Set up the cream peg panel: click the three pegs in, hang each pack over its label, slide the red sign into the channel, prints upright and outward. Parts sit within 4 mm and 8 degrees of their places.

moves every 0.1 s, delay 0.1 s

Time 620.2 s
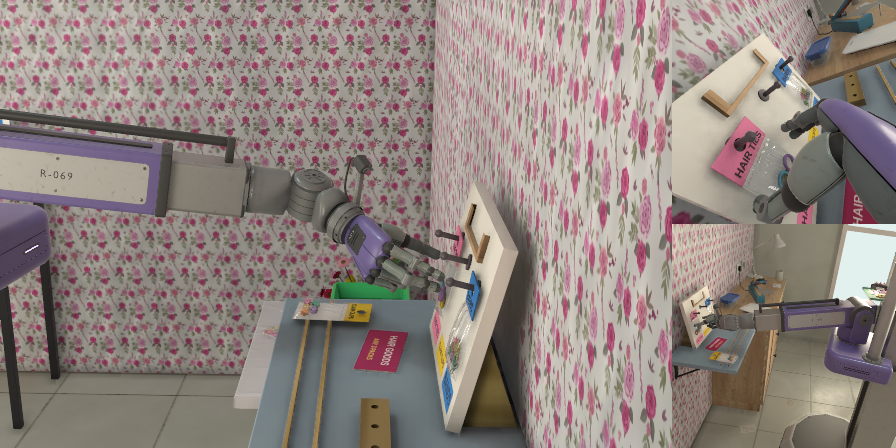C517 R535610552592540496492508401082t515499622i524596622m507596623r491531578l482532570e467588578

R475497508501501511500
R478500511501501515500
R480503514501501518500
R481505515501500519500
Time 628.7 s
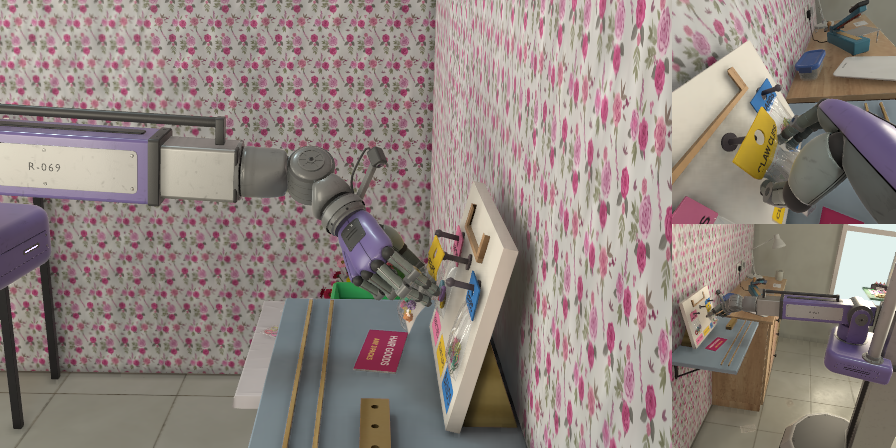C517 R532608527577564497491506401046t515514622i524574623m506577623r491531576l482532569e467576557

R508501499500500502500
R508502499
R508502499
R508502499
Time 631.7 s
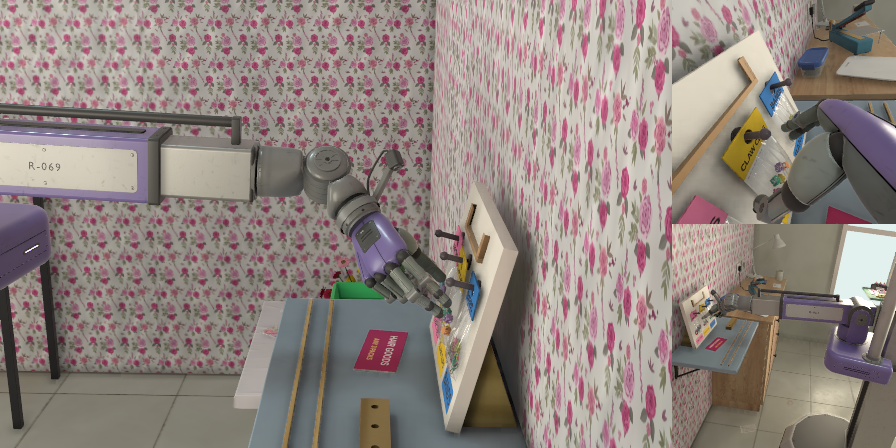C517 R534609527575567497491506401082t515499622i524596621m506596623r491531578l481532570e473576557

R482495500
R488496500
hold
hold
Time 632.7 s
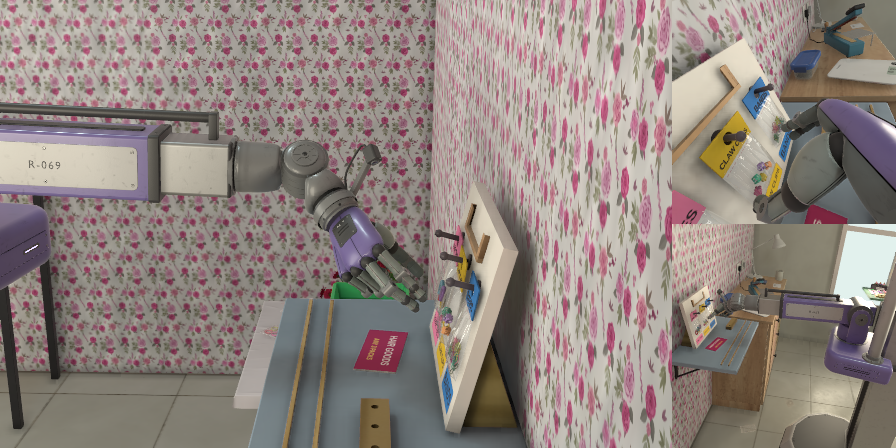C517 R528608528575567497491506401081t515498622i523596621m506593623r491531578l481532570e465574557

Rt500492500i494506498m500449468
Ri495504498m500466473
Rm500487483
Rm501495490
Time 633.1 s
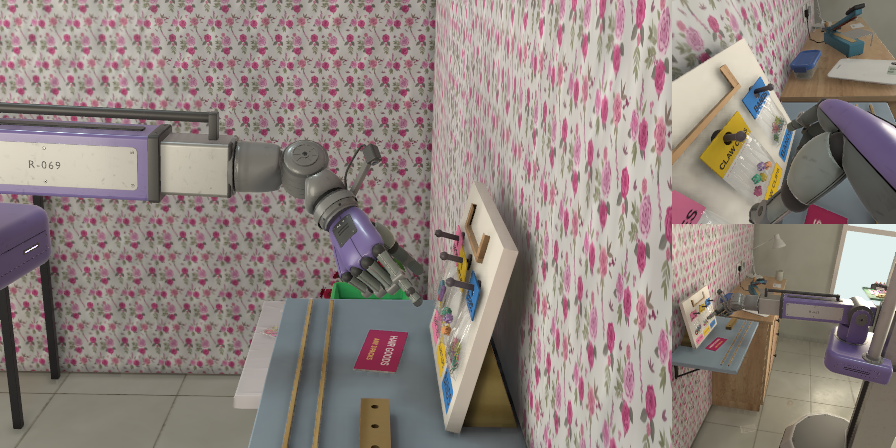C517 R528608528575567497491506401066t515491622i516603619m505540595r491531578l481532570e465574557

hold
Rt500502500i500499500m501497496
R499500500499498501500t500506500i500495501
R498501502498495503500t500509500i500493502
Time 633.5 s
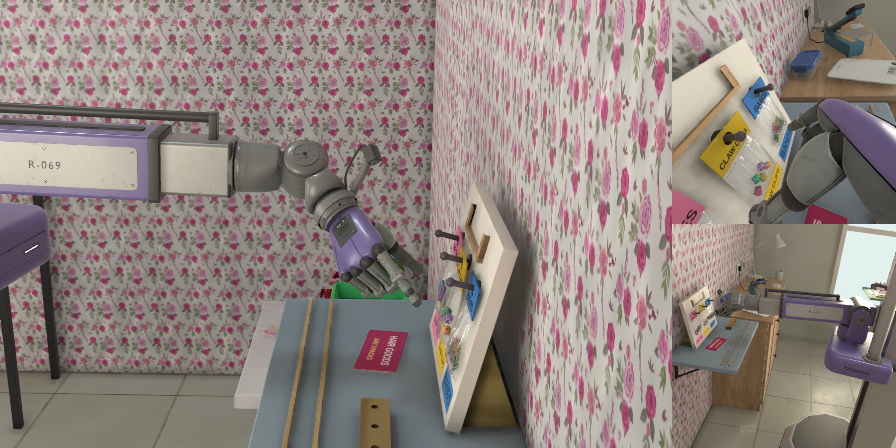C517 R528608528574567498491506401064t515491622i516602619m506537587r491531578l481532570e465574557

R497502504497491505500t500510500i500491503
R496504505495487507500t500509499i499491501
R495505506494485508500t500510493i499489494
R495506507494484508500t500510490
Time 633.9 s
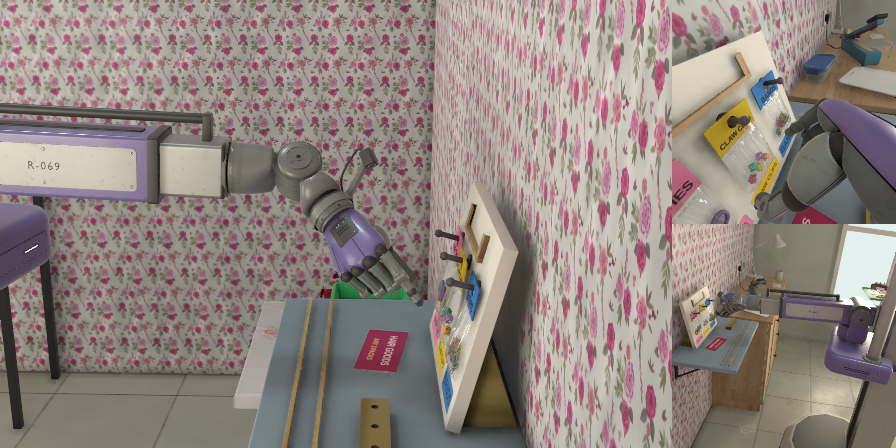C517 R527610530568573504506499400046t515503621i515591621m506536587r491531578l481532570e463575556

R496506508494484508500t500502497i500495492
R496506507493484508500t499502496
R496506507493484508500t500503498i501498500m500500499l501500500
R496506507494484508500t498502497i500500499m499500500l501500501
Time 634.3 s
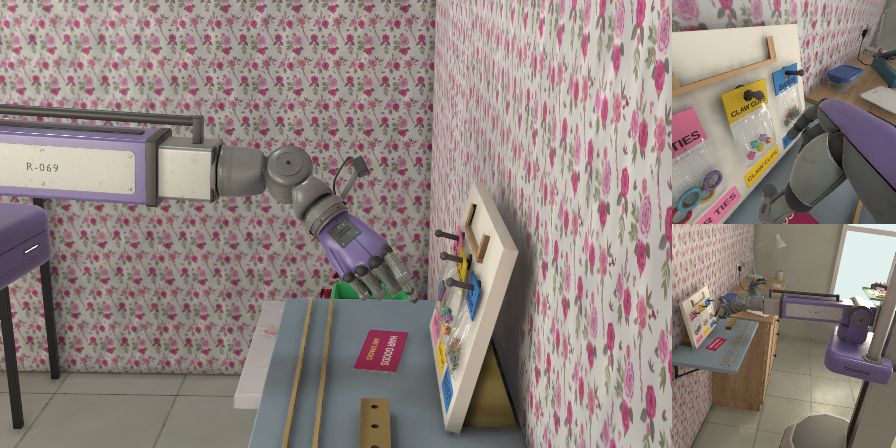C517 R525613534557581511530491405036t515509614i515584613m506536587r491531578l481532570e460575555

R496506507494484508500t500501498m499500500
R496506507494484508500t500499499i500501499m500500501
R496507508494484508500m501500500
R497507508493483508500
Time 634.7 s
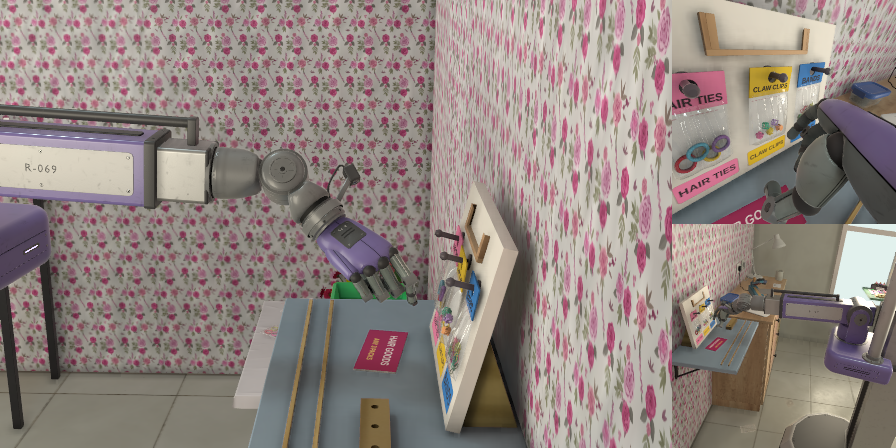C517 R523616537544589515553488416034t515511612i515584613m506536587r491531578l482532571e458576553

R497506508493484508500
R496506507494484508500
R496507507494484508500
R496507508494484508500
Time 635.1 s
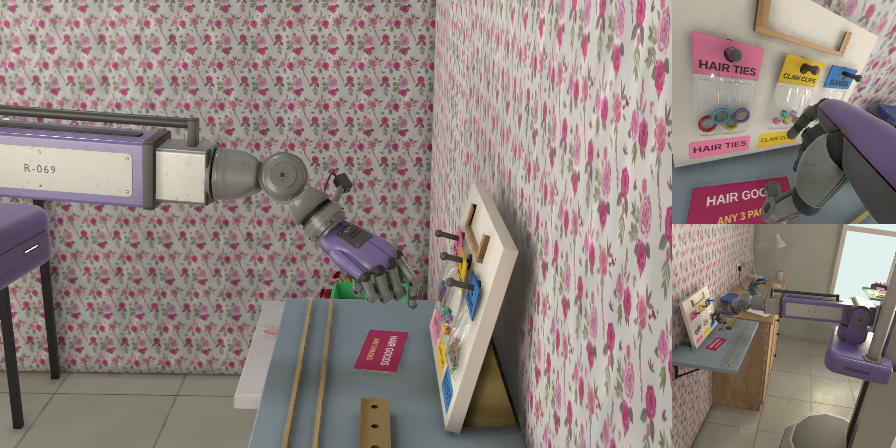C517 R521620541529595514573487433035t515511612i515585613m507536587r491531578l482532571e459576552

R497507508493483508500
R497507508493483508500
R497507507494484508500
R497508507494484508500
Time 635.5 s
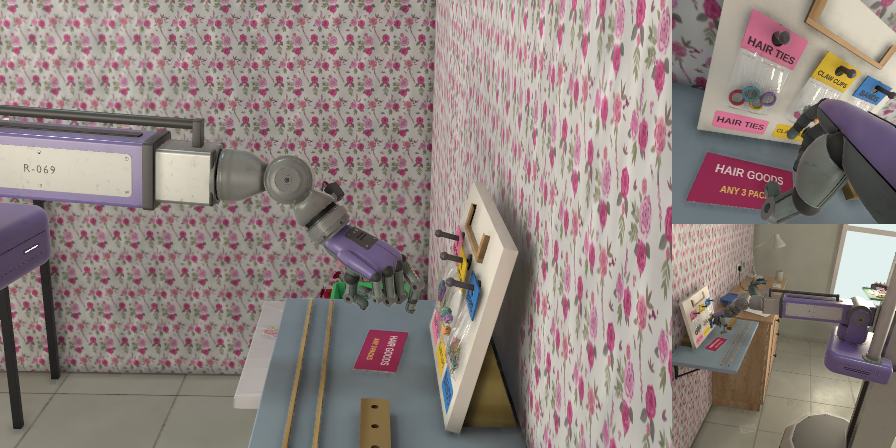C517 R519624544515599509588491454035t515511612i515585613m507536587r491531578l482532571e460576551

R497508506494485508500
R497507506494486507500
R498505504496489505500
R498504502498493504500
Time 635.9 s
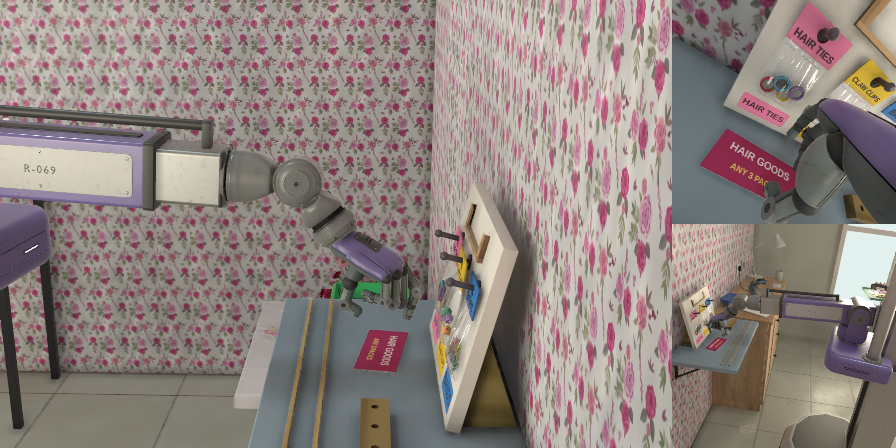C517 R518627547503600501597498475035t515511612i515585613m507536587r491531578l482532571e464576551

R499502500499497502500
hold
hold
R499501500500500500500
R499504500
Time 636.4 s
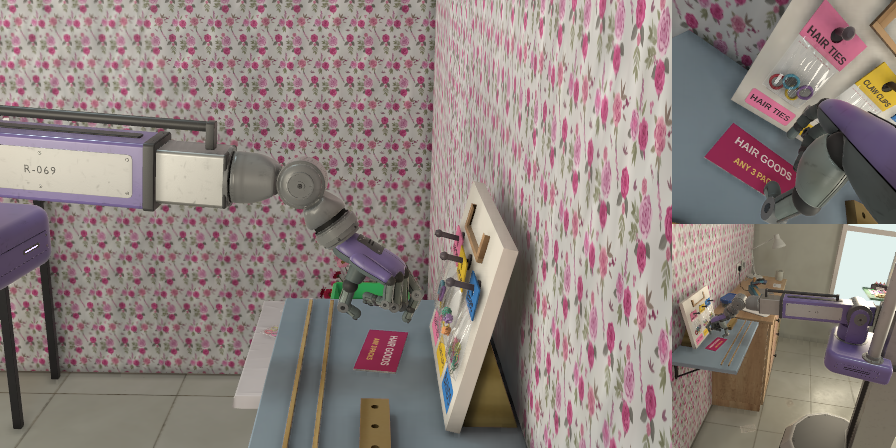C517 R518628547500600500598500479035t515511612i515585613m507536587r491531578l482532571e465577551

R499509499
R500513499
R500514499
R499515500
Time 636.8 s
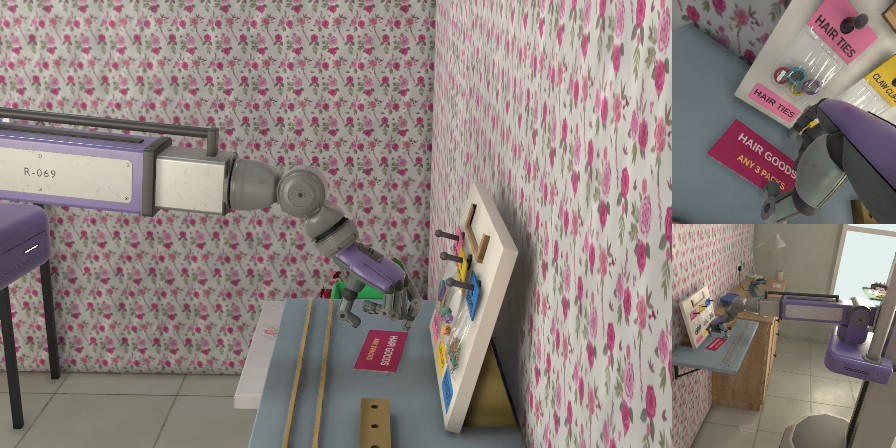C517 R518632547500600500598500479035t515511612i515585613m507536587r491531578l482532571e465580551

R499514499
R500511499
R499509499
R499506500
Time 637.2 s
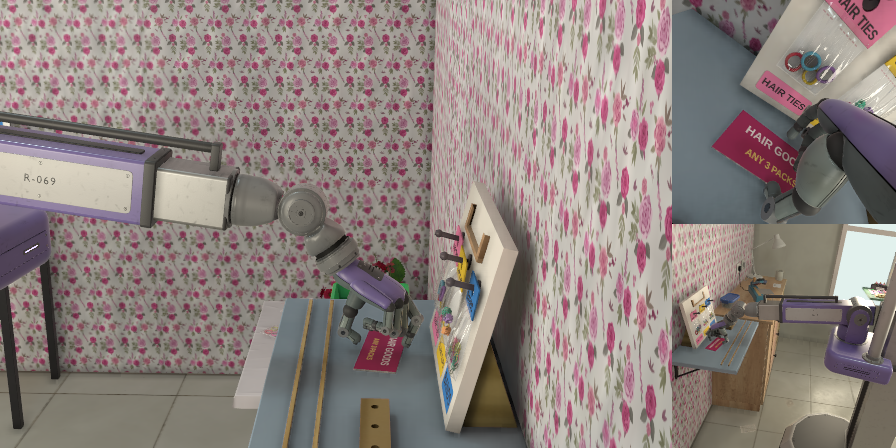C517 R518639547500600500598500479035t515511612i515585613m507536587r491531578l482532571e465585551

R499504500
hold
R499502499
Ri500499500
hold
Rt501500501
Rt501502498i500497498
R500504499t502506495i501494493
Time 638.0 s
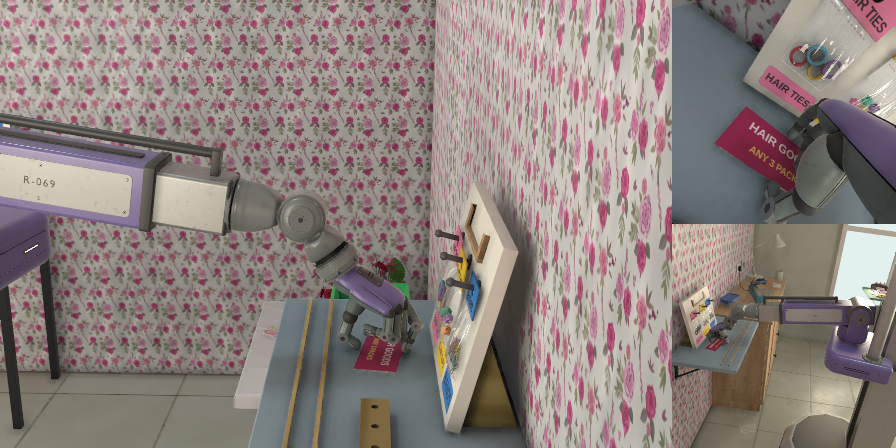C517 R518640547500600500598500479035t515511611i515585613m507536587r491531578l482532571e465587551

R500504500t501506495
R499503500t500501499i500497498
Rt499500502i500498503m500500499r500500499l501500499
Rt499503502i500495503m500498496r500499496l501499497
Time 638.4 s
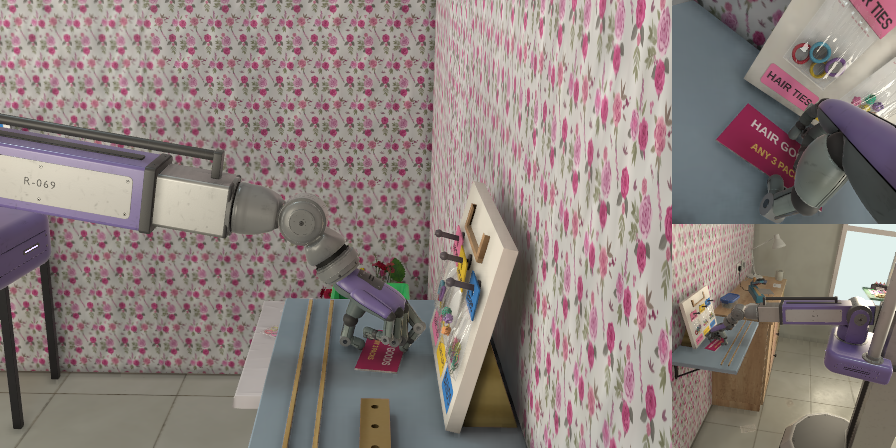C517 R518642547500600500598500479028t516516607i516581606m507536587r491531578l482532571e465588551

Rl502499496
R499502499t500505499i500495499m500498496r500499496l502499496
R499499499t501504498i501496498m500498496r500499496l502500496
R499495499m500499496r500499496l501500497
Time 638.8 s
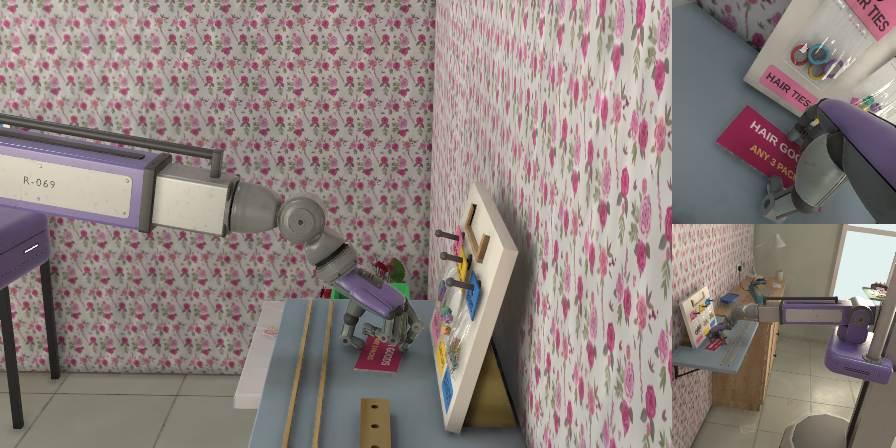C517 R518641547501600500598499479026t515516609i515580609m507534583r491530575l483531566e465587551

R499488499i501495499m500499496r500499496
R499483500t500505499m500499496r500499496l500500498
R499485500t500506499i501493499m500499496r500499496l501500497
R499489499
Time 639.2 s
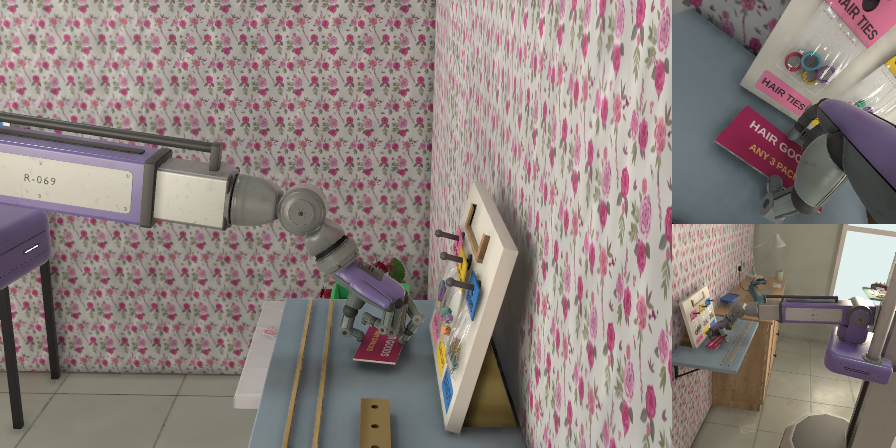C517 R518637547500600500598500479026t516516608i516580608m507533578r492529571l483531563e465584551

R500494499t500507499m500500496r500499496l501500497
hold
Rm500500497r500500496l500500498
Rm500500497
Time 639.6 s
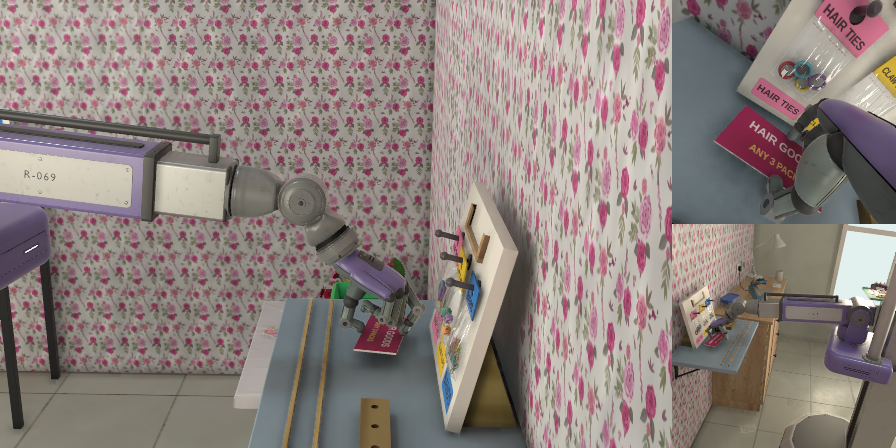C517 R518634547500600500598500479025t516516608i516580608m507532573r492528567l483531558e465582551

R499498500
R499494500500499498500m500500498r500500497l501500499
R500487500499499495500
R502477499498500491500
R503469500498500487500
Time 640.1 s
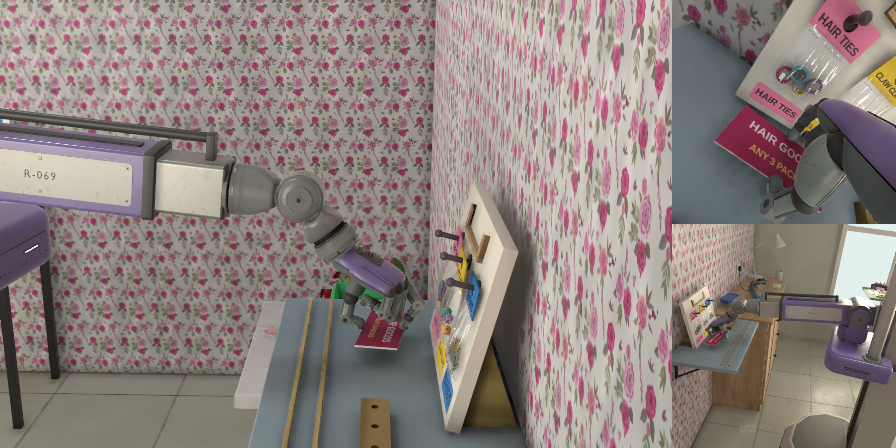C517 R518632547503600499598497480025t516516608i516580608m507532570r492528565l483531557e464580551

R503464500498500483500
R504462500497499481500
R504463499497499480500
R505465498497499480500
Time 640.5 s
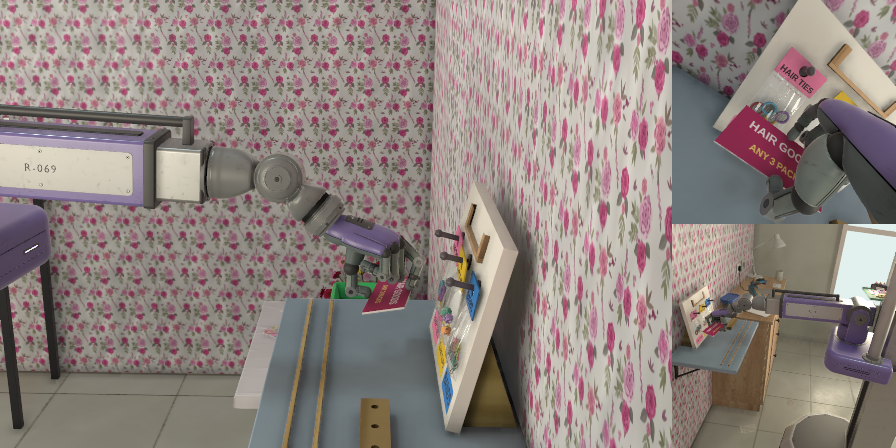C517 R521617547526596496595474481025t516516608i516580608m507532570r492528564l483531556e456575553

R505466496497498480500
R505467495497498479500
R506470494497498479500
R507472493497498480500
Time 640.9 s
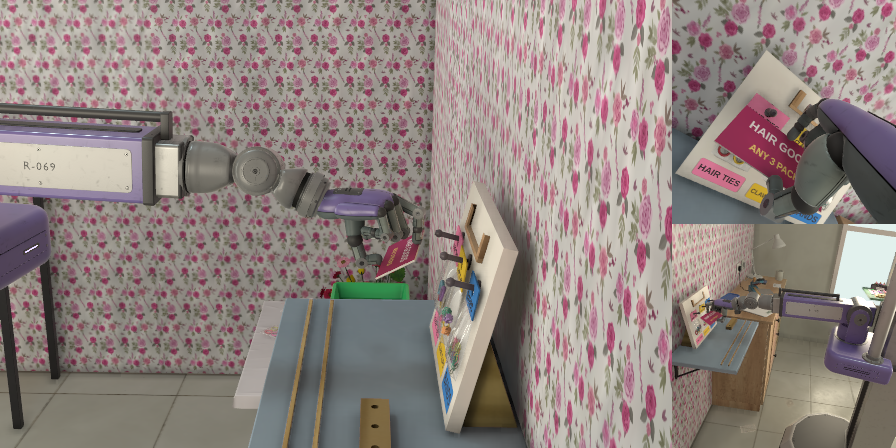C517 R524602546553584493583446485025t516516608i516580608m507532570r492528564l483531556e449573552

R508474490498497480500
R510476487497497480500
R512478485497496480500
R514479483497494481500
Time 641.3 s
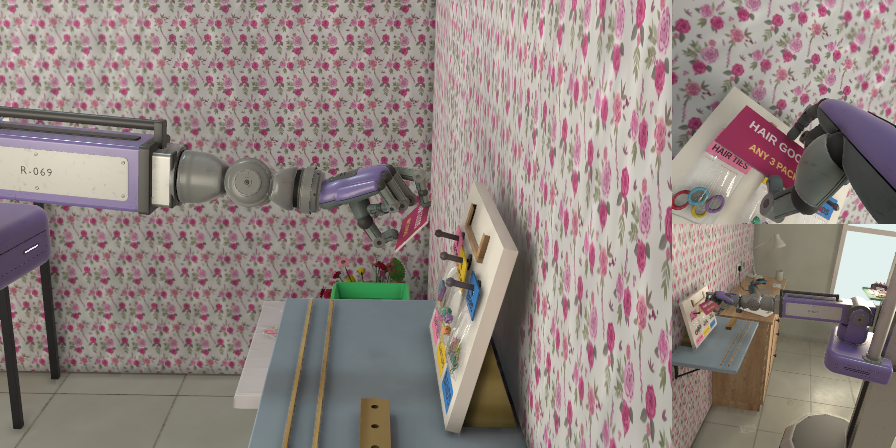C517 R529590543575565492565424490025t516516608i516580608m507532570r492528564l483531556e448576548

R517481480496493481500
R521483477496493482500
R524484475496493483500
R525486475497493484500
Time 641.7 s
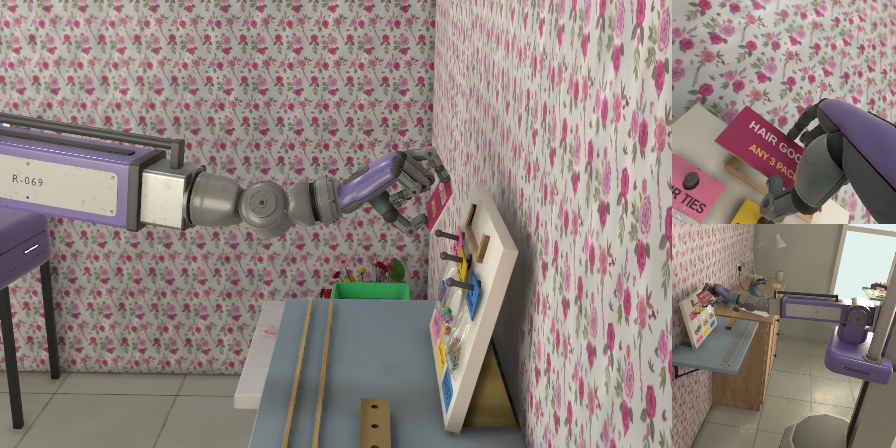C517 R537581535591542498542409500025t516516608i516580608m507532570r492528564l483531556e456582538

R522490479497495487500
R515493486498497492500
R507495493499498496500
hold
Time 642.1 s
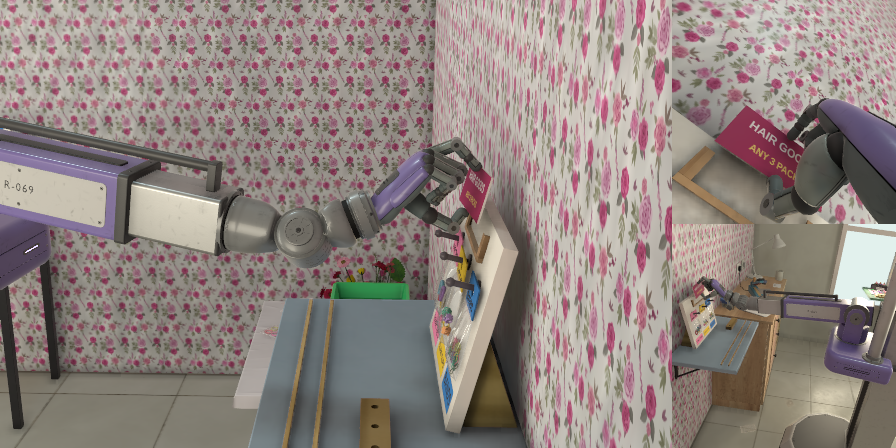C517 R547576527597525504525403507025t516516608i516580608m507532570r492528564l483531556e468586526

hold
hold
hold
R502500499500502500500
R504501500500503500500
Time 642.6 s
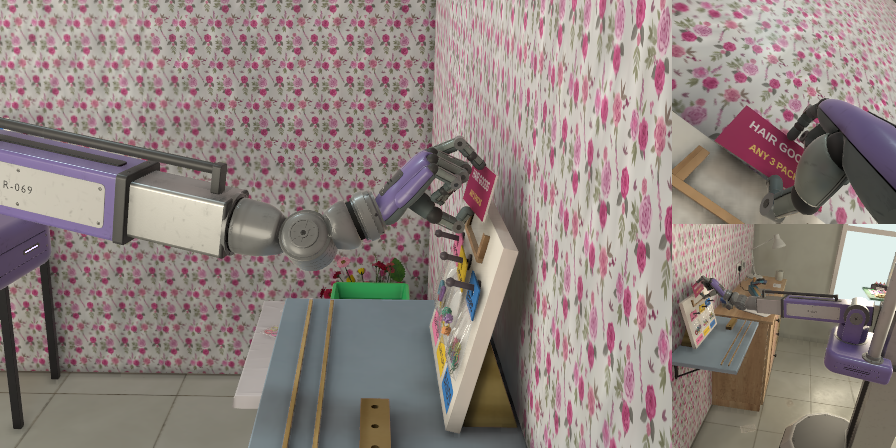C517 R547575526597524504524403507025t516516608i516580608m507532570r492528564l483531556e469586525

R506502500500504500500
R506503499500504500500
R504504499
R501503500
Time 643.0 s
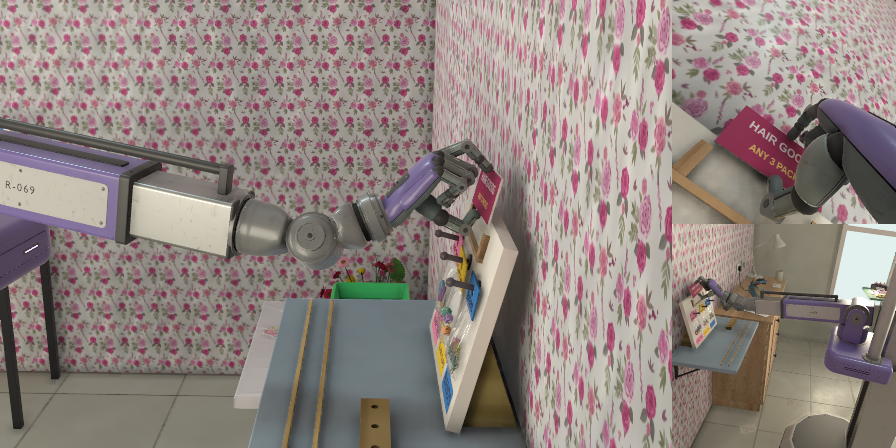C517 R550576526597524499524403506025t516516608i516580608m507532570r492528564l483531556e471587528

R499503501
R498503501
R498502501i500492498
R498501501
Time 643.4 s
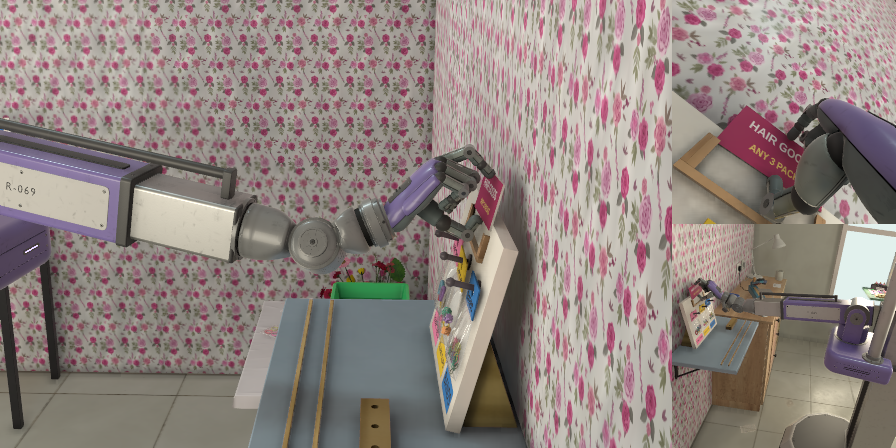C517 R551578526597524499524403506025t516516608i516580608m507532570r492528564l483531556e471589528

R498502501501500500500
R498503501502500499500
R498504500503501499500
R497505499503501500500
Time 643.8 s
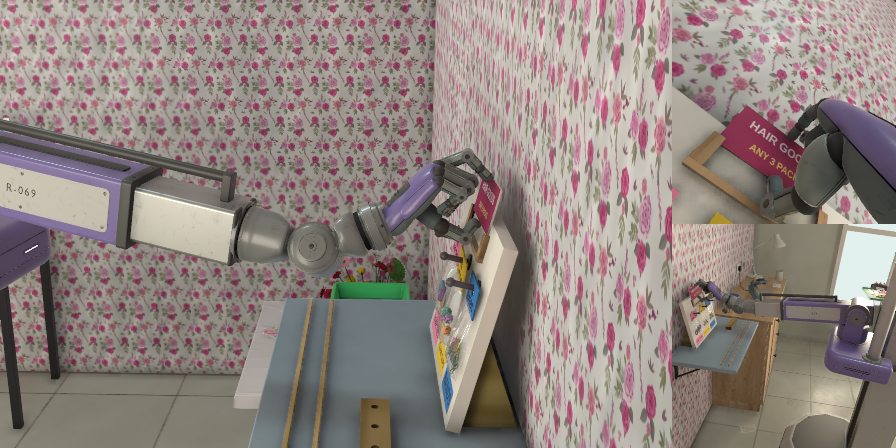C517 R550580527597524499524403505025t516516608i516580608m507532570r492528564l483531556e471590529

R497505499503501500500
R498503499
R499501499
R499501499
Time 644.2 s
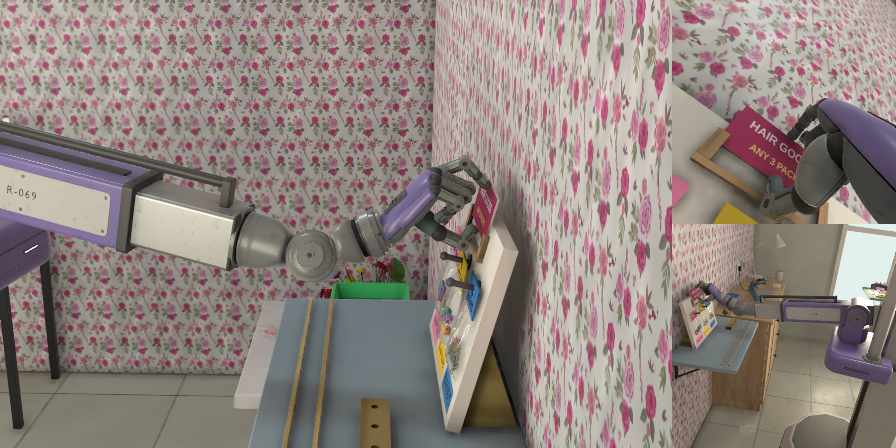C517 R550582527597523499523403500025t516516608i516580608m507532570r492528564l483531556e470592530

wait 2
Rt500504499i501494498
Rt500501500i500498500r500500499
Rt500500501i500500501r500500501
Rt500499502i500501502r499500500
Rt500498502i500501502r500500499
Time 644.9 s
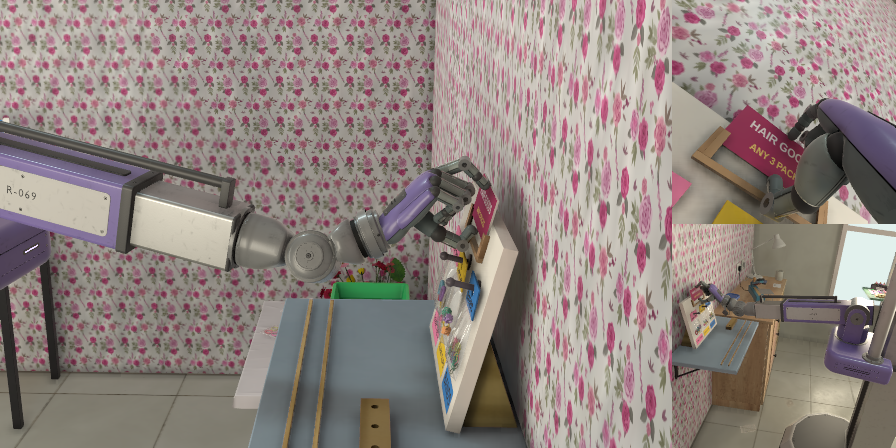C517 R549582527597524499524403500025t516516609i515581609m507532570r492528565l483531556e470593530

Rt500498503i500502503r500500499
R500499499t500497502
R499499499t499496503
R496499499t499496502
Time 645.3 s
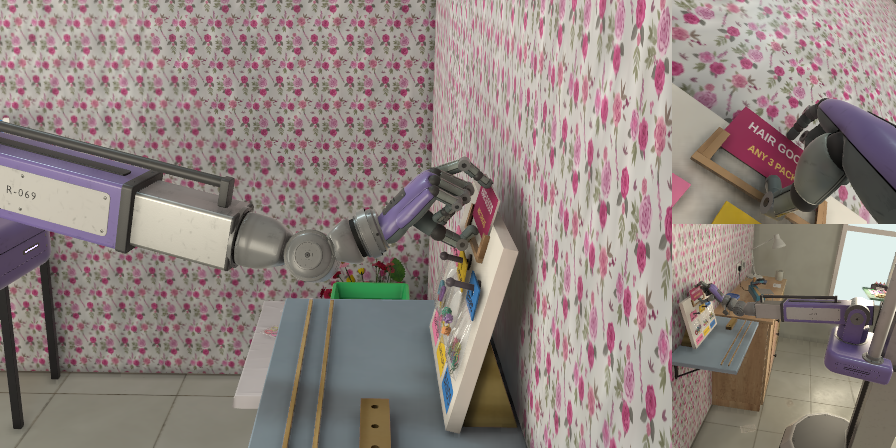C517 R549582527597524499524403500027t517516611i515583612m507532570r492528565l483531556e470592530

R489497500t499496502
R482494501t499497501
R473493501t500500499m500500504r500500503l500500502
R465495502t500500499i500501501m500502510r499501506l500500505
